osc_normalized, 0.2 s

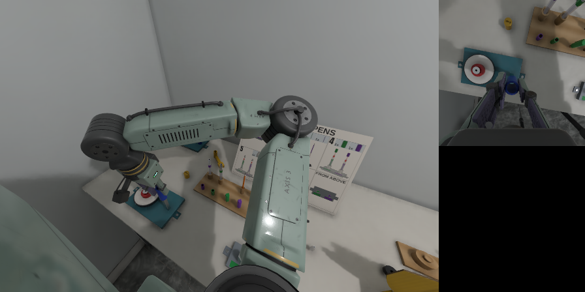R 375 337 941, 20 4 -98, 18 -98 0, 24. Base. Camera 231 41 1345, 67 37 -64, 48 -88 0

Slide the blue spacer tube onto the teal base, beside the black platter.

[0.001, 0.000, -0.103, 0.000, 0.000, 0.000, 0.75, 0.000, 0.000, 0.000]
